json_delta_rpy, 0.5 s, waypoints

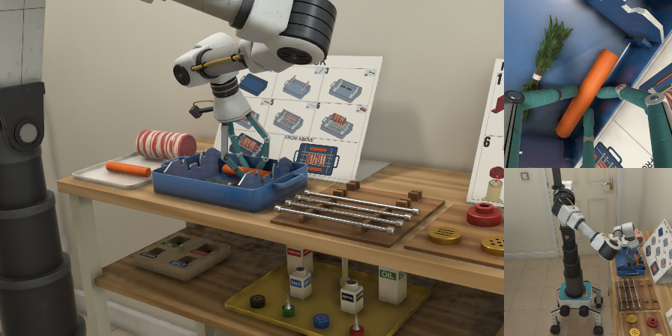R 525 -88 827, 29 2 -96, 95 6 29, 28, tips 0 -22 199, 16 11 199, -17 11 198. Base. Camera -532 -1059 1251, 71 65 -28, 66 -75 -6

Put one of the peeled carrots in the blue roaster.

{"arm": {"position": {"x": -0.4, "y": 0.4, "z": -3.0}, "rotation": {"roll": -0.4, "pitch": -0.1, "yaw": 0.0}, "grip": 0.23, "thumb": {"thumb_x": 0.0, "thumb_y": -3.6, "thumb_z": 0.3}, "index": {"index_x": 6.5, "index_y": 2.0, "index_z": 1.2}, "middle": {"middle_x": -5.8, "middle_y": 2.0, "middle_z": 1.2}}, "base": {"forward": 0.0, "left": 0.4, "turn_left": 0.0}}
